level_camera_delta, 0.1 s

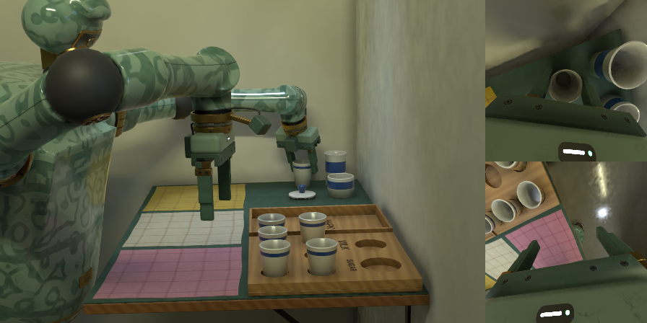R -55 300 1094, 0 100 0, -20 0 -98, 110. L 154 417 1848, 19 94 29, 83 0 -55, 53. Base. Camera 467, -1 21 98, 100 4 0

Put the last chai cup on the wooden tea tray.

R500500500 L500484499500500500498
